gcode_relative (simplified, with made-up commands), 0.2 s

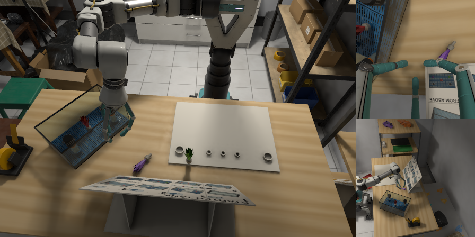R 695 -379 143, 25 -15 -96, 57 82 2, 40, tips 0 -26 199, 23 13 199, -23 13 199. Base. Camera 1099 -83 795, -61 -10 -79, -14 99 -2

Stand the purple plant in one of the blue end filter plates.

G91 G1 X3.9 Y44.6 Z-17.6 A2.7 B5.7 C2.8 S40.3
